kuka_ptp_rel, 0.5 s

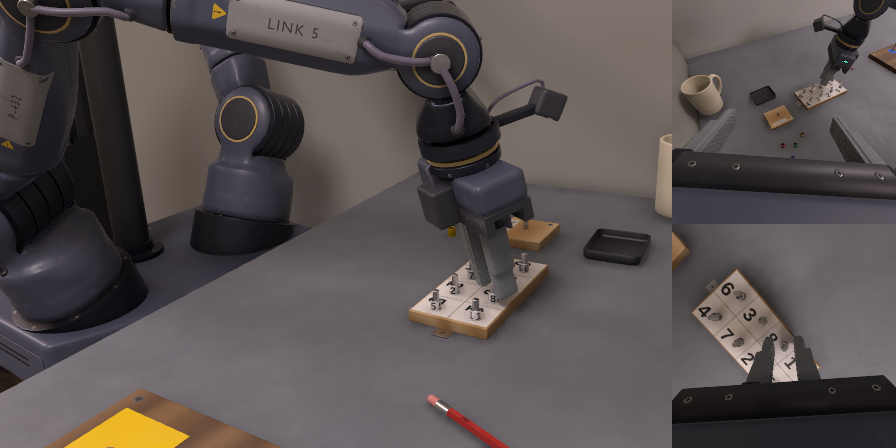R joints -13 47 17 71 -25 61 155, 572 6 37, 13 23 -97, 86 -50 0, 22. L joints 12 -35 -1 130 34 36 108, 358 239 215, 81 -34 -47, -43 -90 -10, 110. Torso joints 409. Camera 858 -542 318, -62 71 -34, 76 64 -6

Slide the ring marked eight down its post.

R: PTP_REL {A1 -0.69, A2 -9.69, A3 2.19, A4 3.17, A5 2.14, A6 6.84, A7 1.01}
L: PTP_REL {A1 -0.17, A2 0.08, A3 -0.19, A4 0.24, A5 0.11, A6 -0.27, A7 -0.27}
SET_torso({t1 1.5})
